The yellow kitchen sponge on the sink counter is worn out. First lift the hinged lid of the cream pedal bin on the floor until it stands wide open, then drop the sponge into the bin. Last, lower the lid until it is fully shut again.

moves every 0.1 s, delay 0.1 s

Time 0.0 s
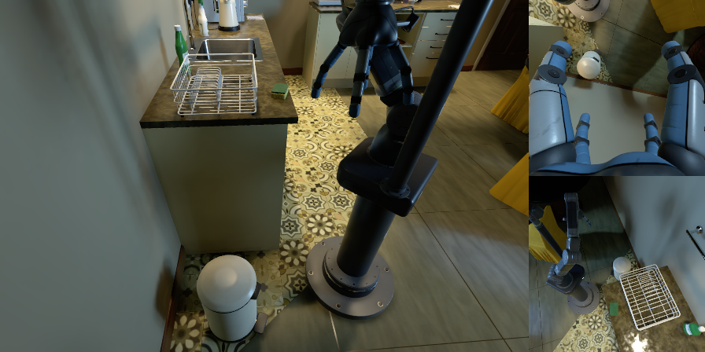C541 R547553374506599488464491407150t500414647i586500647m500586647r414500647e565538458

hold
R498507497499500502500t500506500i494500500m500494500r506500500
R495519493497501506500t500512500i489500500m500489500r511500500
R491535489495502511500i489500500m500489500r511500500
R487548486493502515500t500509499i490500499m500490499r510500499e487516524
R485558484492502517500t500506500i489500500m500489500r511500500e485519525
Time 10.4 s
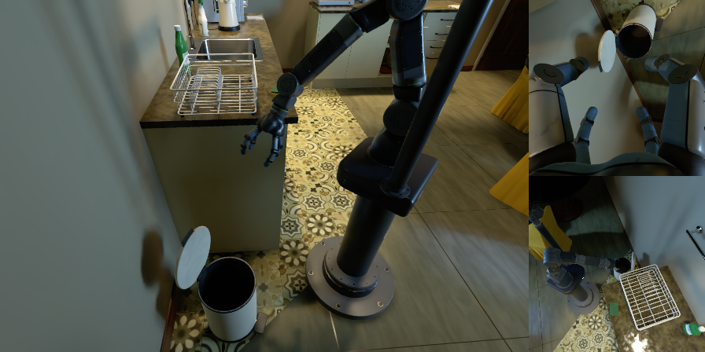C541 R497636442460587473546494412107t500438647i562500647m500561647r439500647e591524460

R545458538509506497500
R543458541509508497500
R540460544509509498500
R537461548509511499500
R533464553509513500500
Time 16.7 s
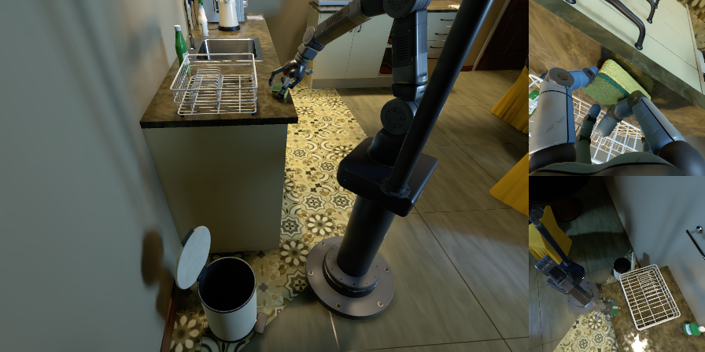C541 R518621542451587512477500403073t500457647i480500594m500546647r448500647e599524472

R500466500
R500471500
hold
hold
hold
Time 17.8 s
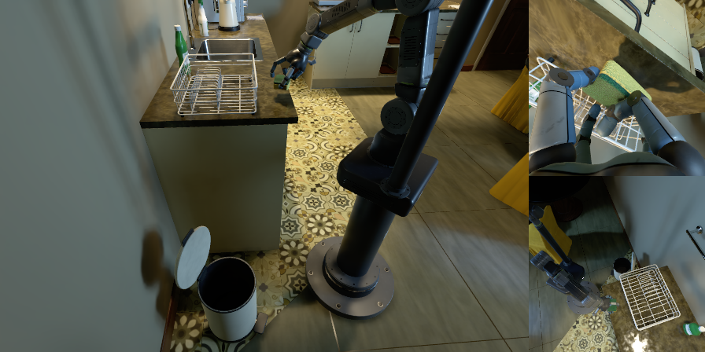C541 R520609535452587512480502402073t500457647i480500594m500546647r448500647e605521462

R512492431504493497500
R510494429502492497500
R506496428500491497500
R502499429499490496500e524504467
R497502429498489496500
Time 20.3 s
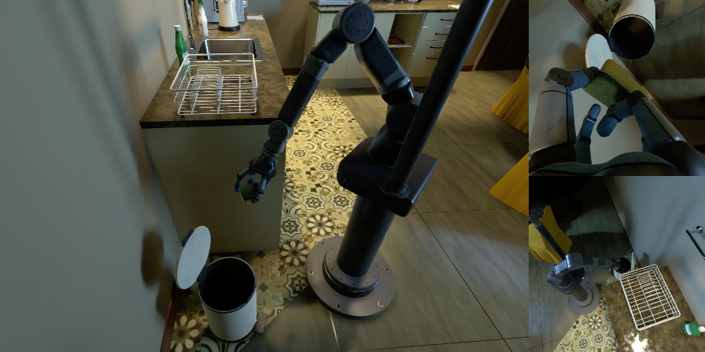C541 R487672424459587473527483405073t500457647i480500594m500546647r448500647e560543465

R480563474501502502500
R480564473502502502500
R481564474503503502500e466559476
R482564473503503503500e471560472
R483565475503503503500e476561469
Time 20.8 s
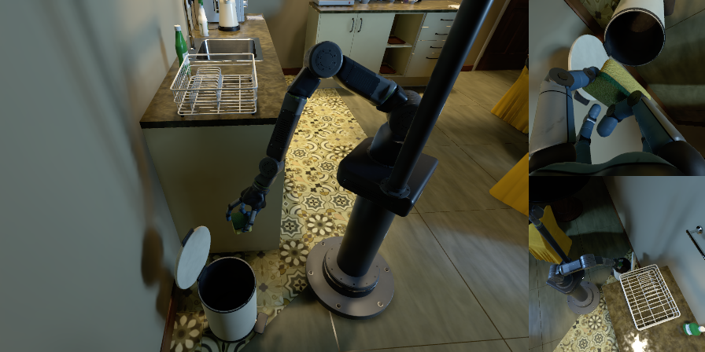C541 R478699413456586475525485404073t500457647i480500594m500546647r448500647e542566458

R483565474503503503500e481562463
R484565475504504502500e487563459
R485565474504504502500
R485565475505504503500
R486565476505504503500
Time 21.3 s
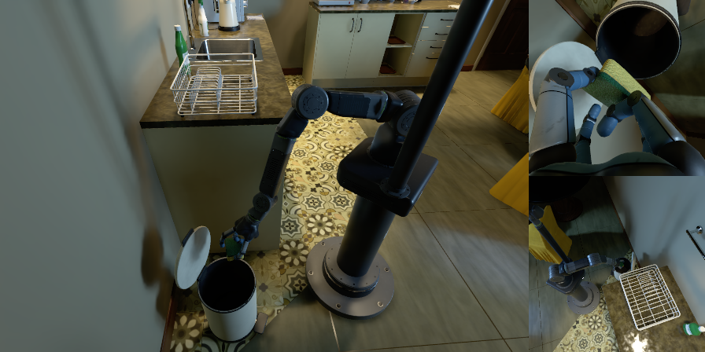C541 R471727402453586481520490403073t500457647i480500594m500546647r448500647e534592442

R488560477505504503500
R489554480505504502500
R491544483504504502500
R493530487
R495519490501502502500
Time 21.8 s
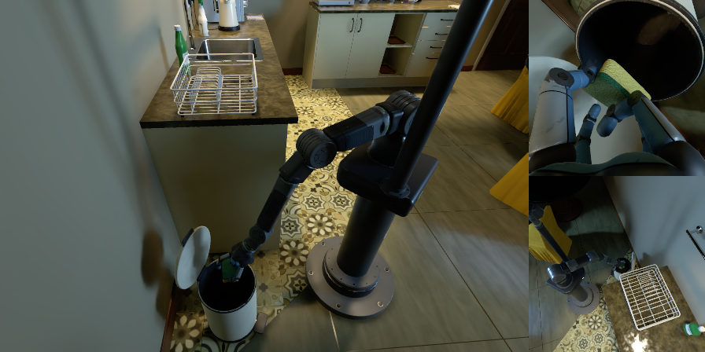C541 R466752394450586491515498401073t500457647i480500594m500546647r448500647e542620418

R497515497501502501500
R498513495501501501500e532534472
R497508492501500501500e529529476
Re520518484
hold
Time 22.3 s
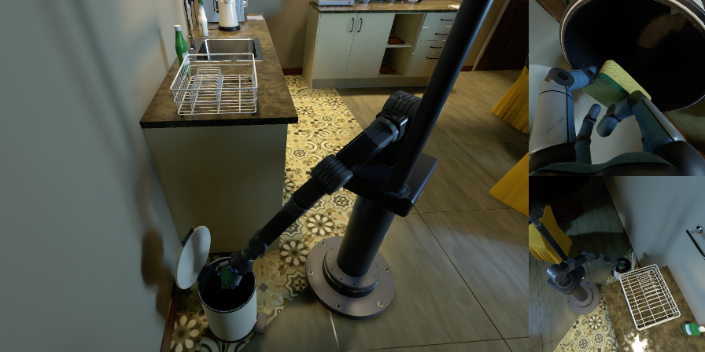C541 R465759391448585493513500401073t500457647i480500594m500546647r448500647e553634406

hold
hold
hold
Rt500486499i501500508m500514499r512500499
Rt500476500i505500513m500517500r512500500
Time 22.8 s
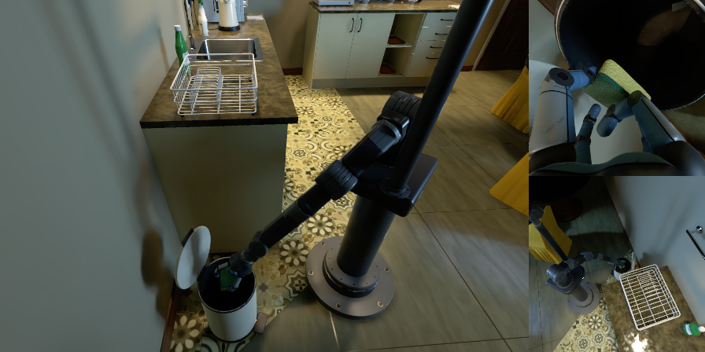C541 R464759390448585493513500401074t500457647i480500595m500546647r449500647e556636405

Rt500484501i506500513m500516500r512500501
Rt500492501i507500512m500510500r510500500
Rt500495501i508500512m500507500r511500499
Rt500494501i508500512m500506501r509500499
Rt500493501i509500512m500505501
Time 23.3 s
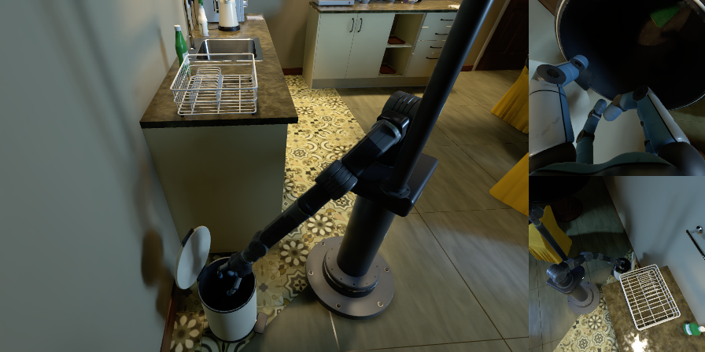C541 R464759390448585493513500401115t500435649i488500613m500565647r466500647e556636405

Rt500493500i510500511m500505500r503500500
Rt500493500i511500511m500506500
Rt500492499i512500510m500506500
Rt500493499i512500509m500505500
Rt500493499i513500509m500505500
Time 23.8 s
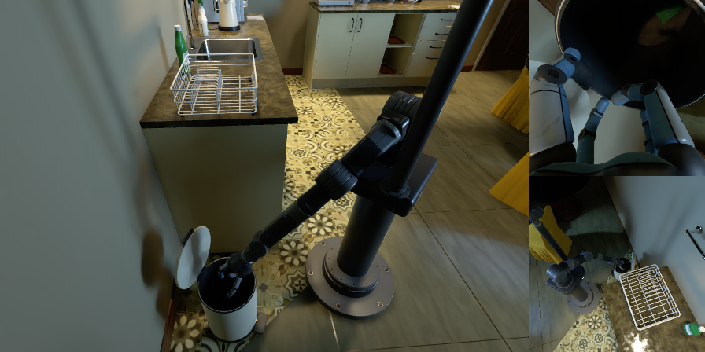C541 R464759390448585493513500401135t500423649i503500630m500574648r470500647e556636405

Rt500493499i514500508m500505500
Rt500493499i514500508m500505500
R499497501t500493498i512500506m500506499
R499491502500500501500i509500505m500506498e485481507
R499486503t500497499i507500504m500504499e474470516
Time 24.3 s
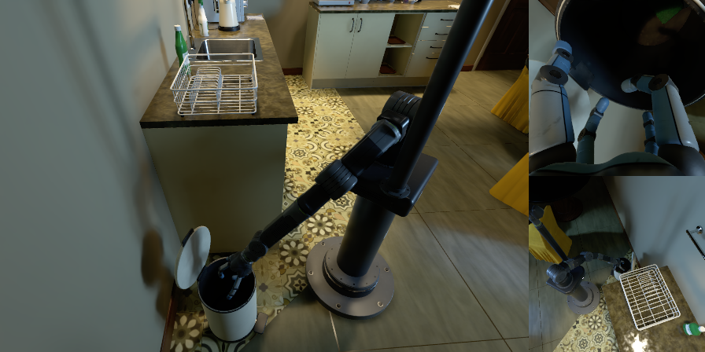C541 R464758390448585493513500401150t500412647i521500641m500582648r470500647e555636405

R498482502500500502500i505500503m500503499e471465522
R497476501499500502500i504500503
R495461502499500504500i503500503
R493445503499500505500
R491433503499499506500
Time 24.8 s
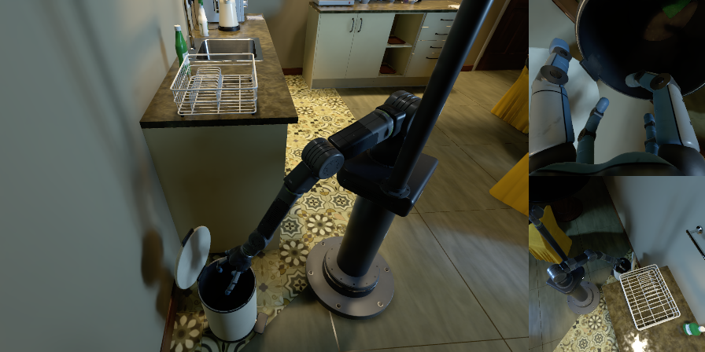C541 R463748392444583493512500401150t500410646i529500646m500586646r470500647e544621413

R491430504499499506500
R491429506499500506500e492436520
R490430507499500506500
R488430508499500506500
R483434510499500507500
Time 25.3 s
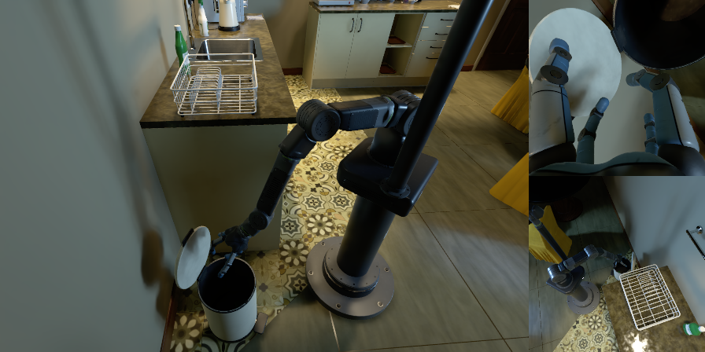C541 R459718394437577492513500401150t500410646i529500647m500586646r470500647e538594422

R473442512499500507500
R465454515499500506500
R463469513500500505500
R468482511
R481493506500500502500
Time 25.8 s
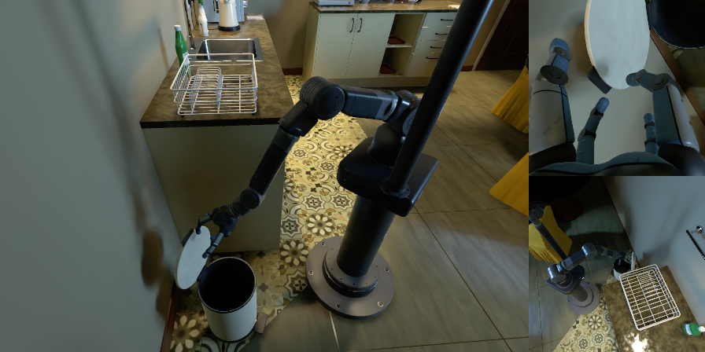C541 R446697399431571491513500401150t500410646i529500647m500586646r470500647e540579427

hold
R497499501
hold
hold
R491500503
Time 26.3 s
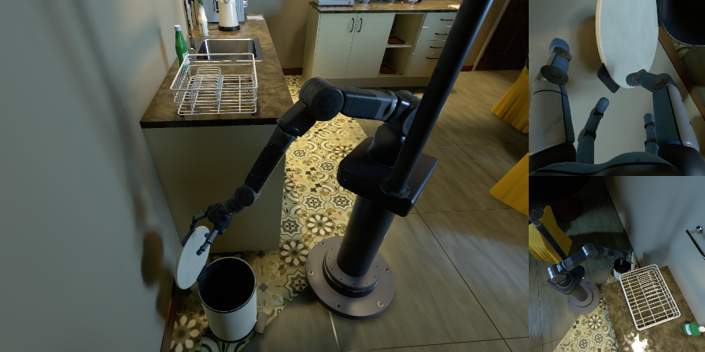C541 R443696400430571491513500401150t500410646i529500647m500586646r470500647e539580427

R481501506
R473503509
R471506509
R477512507
R485519504
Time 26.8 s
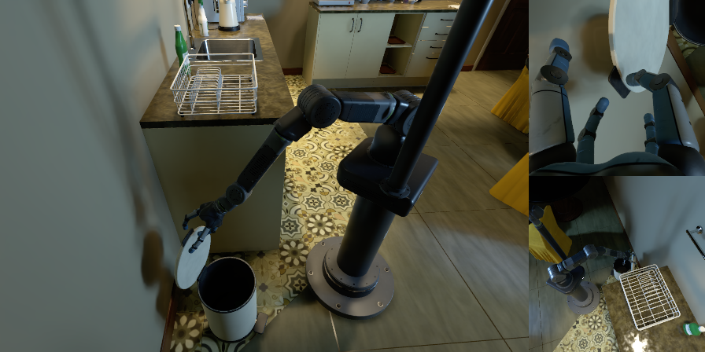C541 R434697403430571491513500401150t500410646i529500647m500586646r470500647e538585426

R494522502
R501521500e496518506
R511514497
R521507493500501500500
R531503490500502500500
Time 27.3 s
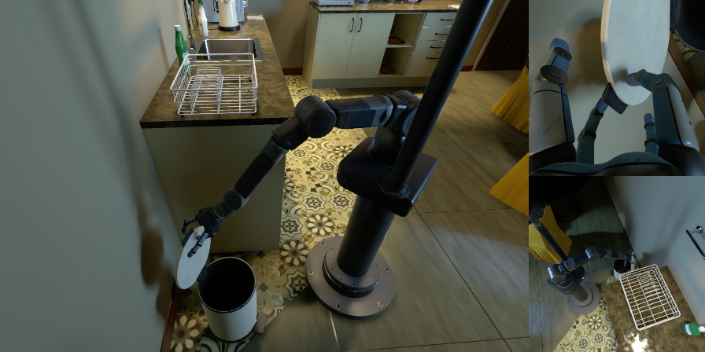C541 R434705403430571491513500401150t500410646i529500647m500586646r470500647e537594427

R537502487500503500500
R543504485500504500500r501500500
R547507483500504500500r502500500e505484492
R550511483500504500500r502501500
R550514483500505500500r503501500
